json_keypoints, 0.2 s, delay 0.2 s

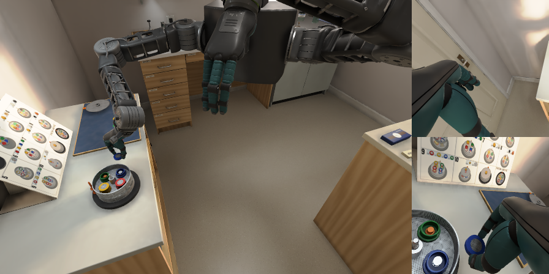R 504 -348 962, 7 -1 -100, -6 -100 1, 17, tips 15 25 124, 15 71 125, 6 43 68, -10 41 61. L 520 81 1330, 0 0 -100, -100 0 0, 96, tips 15 12 123, 21 -106 124, 4 -106 125, -13 -107 122. Base. Camera 868 211 1537, -67 -32 -67, -40 91 -4
{"right": {"points": [496.2, -346.7, 1081.3, 505.3, -329.7, 961.4, 503.2, -367.0, 961.8], "thumb": [15.2, 24.8, 124.1], "index": [14.8, 71.1, 125.1], "middle": [6.2, 43.4, 68.3], "ring": [-9.9, 41.4, 60.6]}, "left": {"points": [519.7, 80.8, 1449.9, 461.7, 80.9, 1329.9, 577.7, 80.9, 1329.9], "thumb": [15.1, 12.0, 123.1], "index": [21.1, -105.7, 124.2], "middle": [4.0, -106.2, 125.3], "ring": [-12.5, -106.9, 121.5]}, "base": [0.0, 0.0, 0.000]}

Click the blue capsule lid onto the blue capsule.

{"right": {"points": [536.5, -315.1, 1067.4, 546.7, -306.5, 947.6, 545.4, -328.9, 948.0], "thumb": [14.8, 28.7, 123.4], "index": [15.2, 66.7, 124.4], "middle": [6.2, 43.4, 68.7], "ring": [-9.9, 40.9, 60.9]}, "left": {"points": [519.7, 80.9, 1449.9, 461.7, 80.8, 1329.9, 577.7, 80.8, 1329.9]}, "base": [-0.1, 0.1, 0.000]}
